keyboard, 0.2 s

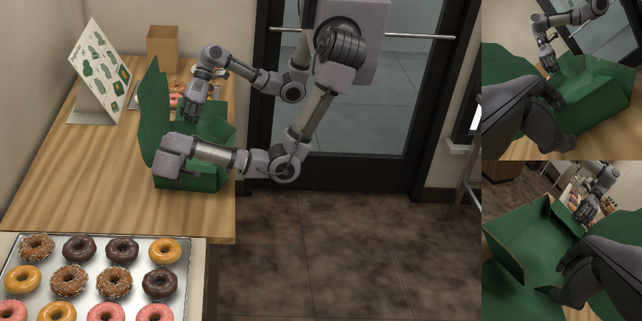R -108 988 1684, -18 98 -1, -14 -3 -99, 30, tips 15 23 124, 22 67 125, 5 67 125, -13 68 122, -33 68 109. L -135 1003 1358, 1 94 33, -2 33 -94, 54, tips 15 -12 124, 24 -81 126, 5 -82 125, -14 -82 122, -35 -82 109. Base. Camera 1922, 3 57 82, 100 -5 0

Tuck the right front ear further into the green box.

R> d25 r24 w4 k1 e5 l4 z4 index 0 2 0 middle 0 3 0 ring 0 2 0 little 0 2 0 L> x2
